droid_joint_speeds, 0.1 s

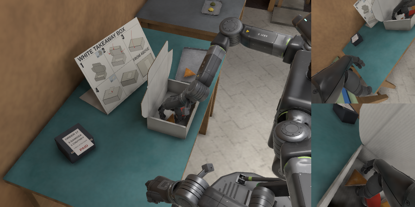R joints 93 10 -114 97 46 -67 99, 485 42 28, 0 0 -100, 100 9 0, 53, tips 15 13 125, 24 81 125, 6 80 126, -10 40 66, -21 39 60. L joints 76 113 -78 122 98 -47 -8, 319 464 162, 0 0 -100, -97 26 0, 67, tips 15 -6 124, 24 -88 126, 7 -88 126, -10 -40 66, -21 -39 60. Torso joints 275. Base. Camera 139 873 1065, 31 -62 -72, -89 -45 -1

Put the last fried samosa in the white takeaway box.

[0.40, 0.40, 0.01, 0.55, 0.24, -0.20, 0.16, 0.44, -0.001, -0.011, 0.000, 0.000, 0.012, 0.000, 0.000, 0.015, 0.000, 0.000, 0.000, 0.000, 0.000, 0.000, 0.000, 0.00, 0.00, 0.00, 0.00, 0.00, 0.00, 0.00, 0.30, 0.000, 0.000, 0.000, 0.000, 0.000, 0.000, 0.000, 0.000, 0.000, 0.000, 0.000, 0.000, 0.000, 0.000, 0.000, 0.001, 0.000, 0.000, 0.00]
